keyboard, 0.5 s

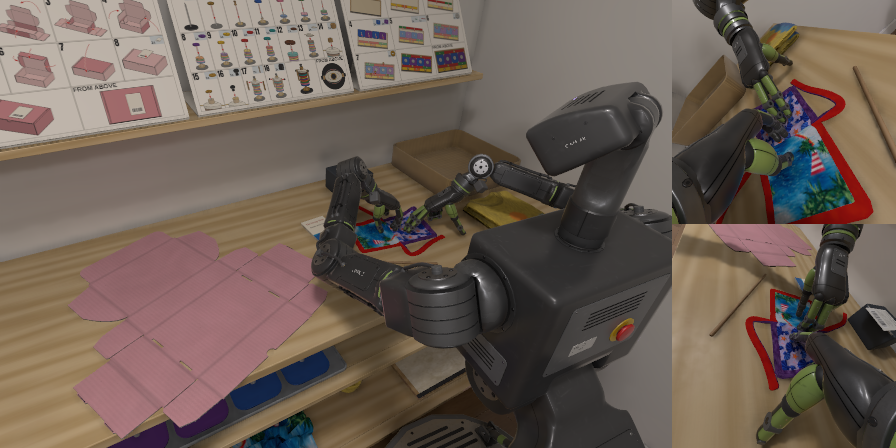R 306 705 986, 3 98 -21, -100 5 9, 96, tips 16 -28 116, 24 126 113, 5 133 117, -10 38 59, -21 38 55. L 156 697 991, 0 100 0, -93 0 -37, 26, tips 15 -39 124, 21 -80 125, 4 -80 125, -10 -38 58, -21 -38 55. Base. Camera 1466, 1 57 82, 100 -2 0

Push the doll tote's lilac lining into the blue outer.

L> f6 x9 thumb 1 -2 0 index 0 11 1 middle 0 11 0
